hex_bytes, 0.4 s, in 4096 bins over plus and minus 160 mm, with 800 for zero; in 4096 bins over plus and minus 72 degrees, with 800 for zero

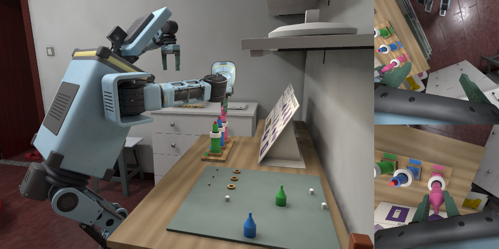R 183 285 1456, 0 100 0, -15 0 99, 30. L -88 74 1560, 0 100 0, -60 0 80, 110. Base. Camera 476, -1 24 97, 100 3 0

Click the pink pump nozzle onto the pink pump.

8148008778058147F3FFC800800800800800800000800800800
